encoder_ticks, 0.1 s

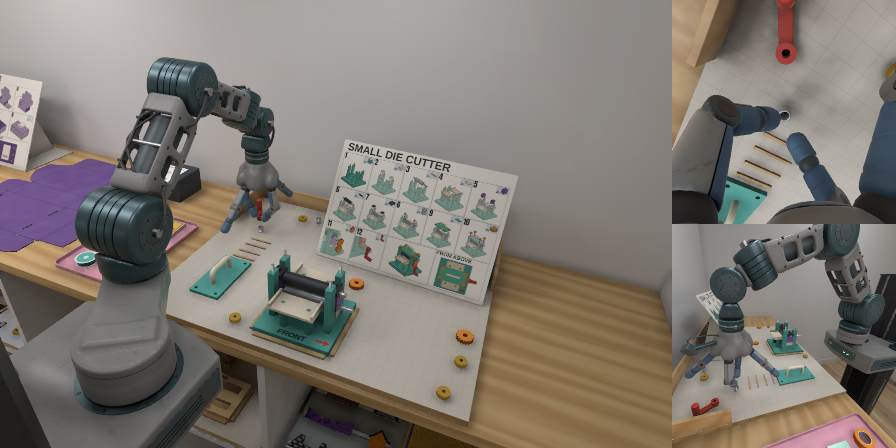R joints -37 33 39 87 0 54 105, 638 137 70, 0 0 -100, -18 -98 0, 16, tips 0 -18 156, 123 0 139, 0 17 155, -124 0 138. Torso joints 579. Base. Camera -269 -471 711, 78 33 -52, 42 -91 5
1621,2424,2497,3033,2046,2660,3245,16,0,-18,156,123,0,139,0,17,155,-124,0,138,579,0,0,2048

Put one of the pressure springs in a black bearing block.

1599,2454,2524,3030,2046,2637,3237,21,0,-22,158,124,0,138,0,22,158,-124,0,137,579,0,0,2048
